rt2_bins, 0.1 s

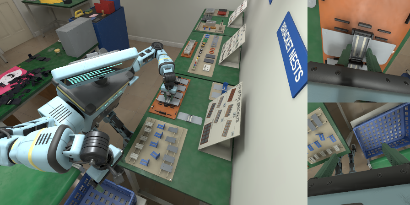R 469 -312 311, 0 0 -100, 0 -100 0, 110. L 338 381 37, 0 0 -100, -98 -17 0, 36. Base. Camera 729 -397 923, -39 56 -73, 84 54 -3

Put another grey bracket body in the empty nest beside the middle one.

0 128 128 128 128 128 128 0 128 128 126 128 128 128 183 128 128 128
